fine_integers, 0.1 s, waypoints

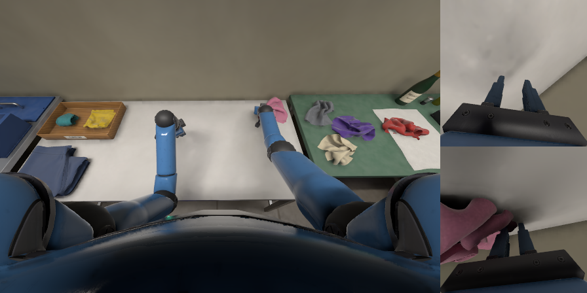R 812 -270 20, 71 -12 -69, 16 99 0, 22. L 571 214 117, 43 0 -90, 78 50 37, 40. Base. Head 0 60. Camera 96 0 766, 50 0 -87, 0 -100 0
81165,-27026,2006,1929,23261,-779,2185,57053,21431,11712,13695,23782,3057,3976,0,0,0,8,10480

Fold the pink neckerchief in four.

81153,-26983,1729,1958,23286,-806,1587,57107,21405,11733,13881,23684,3121,3976,-7,-28,0,3,10480
